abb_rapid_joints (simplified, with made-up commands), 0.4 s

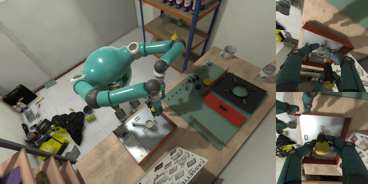R joints 137 30 -82 59 -67 101 -131, 539 30 206, 0 -2 -100, 98 19 0, 22, tips 0 -21 144, 12 17 146, -12 20 146. L joints 110 70 -57 113 -76 83 98, 473 101 167, 17 -32 -93, 90 44 2, 42, tips 0 15 146, 12 -15 147, -12 -74 146. Torso joints 411. Base. Camera 836 -185 972, -50 24 -83, 60 79 -13
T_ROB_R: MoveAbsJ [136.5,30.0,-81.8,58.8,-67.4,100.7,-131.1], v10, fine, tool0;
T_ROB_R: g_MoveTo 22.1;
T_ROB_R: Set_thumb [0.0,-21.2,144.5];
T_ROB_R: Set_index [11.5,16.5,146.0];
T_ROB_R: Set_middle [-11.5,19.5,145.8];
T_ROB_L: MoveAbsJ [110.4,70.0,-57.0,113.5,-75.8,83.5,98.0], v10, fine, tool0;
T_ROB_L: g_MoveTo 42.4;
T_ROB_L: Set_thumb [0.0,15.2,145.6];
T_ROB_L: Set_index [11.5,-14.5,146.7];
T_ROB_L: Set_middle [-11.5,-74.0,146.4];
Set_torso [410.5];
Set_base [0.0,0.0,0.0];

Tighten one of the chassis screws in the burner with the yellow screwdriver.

T_ROB_R: MoveAbsJ [134.9,30.2,-78.4,59.5,-70.0,101.8,-157.9], v40, fine, tool0;
T_ROB_R: g_MoveTo 7.7;
T_ROB_R: Set_thumb [0.0,14.1,125.4];
T_ROB_R: Set_index [11.5,-14.5,129.9];
T_ROB_R: Set_middle [-11.5,-13.1,128.1];
T_ROB_L: g_MoveTo 42.7;
T_ROB_L: Set_thumb [0.0,14.6,145.7];
T_ROB_L: Set_index [11.5,-14.1,147.0];
T_ROB_L: Set_middle [-11.5,-74.1,146.4];
